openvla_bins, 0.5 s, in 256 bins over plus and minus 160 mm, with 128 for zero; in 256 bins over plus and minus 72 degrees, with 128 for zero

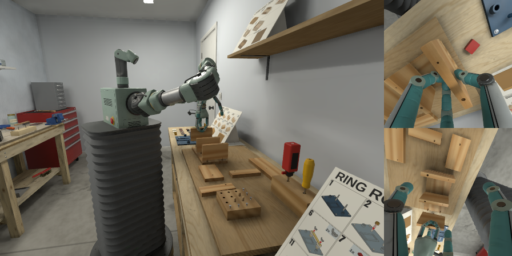R 79 -79 1004, 0 97 23, -100 -2 8, 142, tips 0 -81 146, 71 41 147, -71 41 146. L 67 16 1275, 1 97 23, -16 -22 96, 9, tips 0 22 146, 8 -6 143, -3 -6 145. Base. Camera 462, -1 -97 -22

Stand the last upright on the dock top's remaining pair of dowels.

128 128 128 128 128 128 255 128 128 128 128 128 128 128 128 128 128 131 129 128 126 128 13 128 128 128 128 128 128 127 129 129 128 128 128
